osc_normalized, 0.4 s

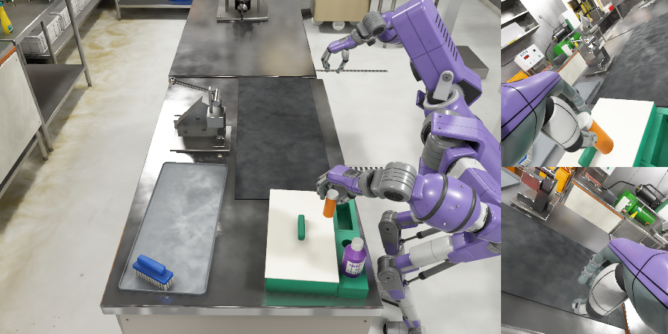R 484 -264 198, 10 2 -100, 98 15 10, 24, tips 15 27 124, 21 67 125, 4 67 125, -13 67 121. L 340 442 194, 27 -13 -95, -86 41 -30, 24, tips 15 -27 124, 21 -66 125, 4 -67 125, -12 -61 122. Base. Camera 269 1286 958, 26 -73 -63, -94 -34 0

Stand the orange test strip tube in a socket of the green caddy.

[0.000, 0.000, 0.000, 0.000, 0.000, 0.000, 0.49, 0.000, 0.000, 0.000, 0.000, 0.000, 0.000, 0.000, 0.000, 0.000, 0.000, 0.000, 0.000, 0.000, 0.000, 0.000, -0.002, -0.005, 0.000, 0.80, 0.000, 0.000, 0.000, 0.000, 0.000, 0.000, 0.000, 0.000, 0.000, 0.000, 0.000, 0.000, -0.262, -0.063, 0.144]
